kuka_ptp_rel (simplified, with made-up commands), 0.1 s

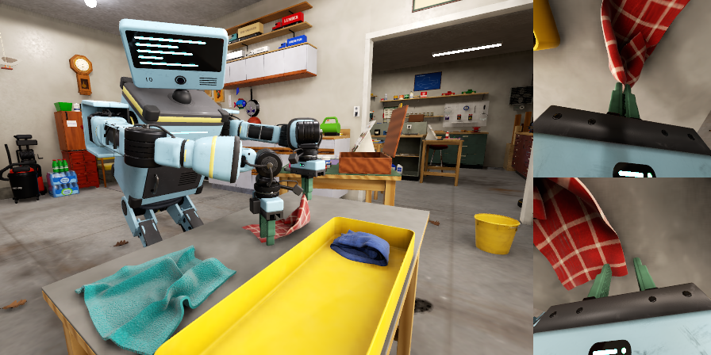R joints 116 7 -94 57 88 -83 -14, 620 -48 13, -5 1 -100, 89 -45 -5, 39. L joints 115 25 -78 75 79 -95 -50, 618 154 88, 0 0 -100, -99 15 0, 2. Torso joints 296. Base. Camera 1068 -535 302, -66 73 -18, 74 67 -2

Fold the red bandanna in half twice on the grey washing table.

R: PTP_REL {A1 0.02, A2 0.04, A3 0.00, A4 0.10, A5 0.00, A6 0.00, A7 0.06}
R: GRIP(39.7)
L: PTP_REL {A1 0.01, A2 0.03, A3 0.01, A4 0.07, A5 0.00, A6 -0.01, A7 0.04}
L: GRIP(0.0)
